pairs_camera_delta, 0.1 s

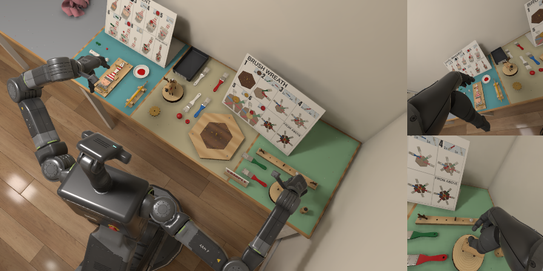R 354 195 1323, -14 11 98, 86 -47 18, 5, tips 16 32 123, 16 61 124, 7 44 74, -10 40 66, -22 39 59. L -405 -224 1222, 0 37 93, -37 86 -34, 96, tips 15 12 123, 21 -106 124, 4 -106 125, -13 -107 122, -28 -104 102. Base. Camera 1419, 0 -38 -93

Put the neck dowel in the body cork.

R: position x=+6 y=-29 z=+12 rotation rx=-5.0 ry=+2.8 rz=+0.5 grip=+1 thumb thumb_x=+0 thumb_y=+0 thumb_z=+1 index index_x=+0 index_y=+0 index_z=+1 middle middle_x=+0 middle_y=+0 middle_z=+1 ring ring_x=+0 ring_y=+0 ring_z=+1 little little_x=+1 little_y=+0 little_z=+1 | L: position x=+0 y=-1 z=+1 | base forward=+0 left=+0 turn_left=+0.0
